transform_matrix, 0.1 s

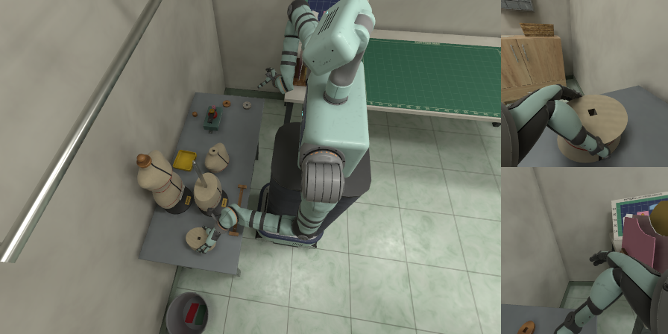R 278 -475 221, 78 -17 -60, -21 -98 0, 81, tips 13 -26 94, 18 104 95, 4 105 95. L 426 360 68, 70 -2 -71, 2 -100 5, 81, tips 12 11 103, 18 -89 104, 3 -84 105. Base. Camera 155 519 1134, 10 -45 -89, -99 -16 -2
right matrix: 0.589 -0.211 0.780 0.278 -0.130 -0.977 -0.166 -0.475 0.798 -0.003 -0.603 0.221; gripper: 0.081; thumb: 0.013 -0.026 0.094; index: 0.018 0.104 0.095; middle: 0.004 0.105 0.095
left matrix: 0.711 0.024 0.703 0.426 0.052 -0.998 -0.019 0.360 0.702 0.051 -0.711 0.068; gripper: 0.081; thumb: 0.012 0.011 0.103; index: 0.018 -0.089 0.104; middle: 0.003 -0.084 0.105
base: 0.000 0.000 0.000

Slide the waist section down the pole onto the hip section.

right matrix: 0.589 -0.211 0.780 0.278 -0.129 -0.977 -0.167 -0.475 0.798 -0.002 -0.603 0.221; thumb: 0.012 -0.026 0.094
left matrix: 0.713 -0.002 0.702 0.426 0.033 -0.999 -0.037 0.359 0.701 0.050 -0.712 0.081; gripper: 0.070; thumb: 0.013 -0.023 0.106; index: 0.017 -0.069 0.108; middle: 0.004 -0.070 0.105
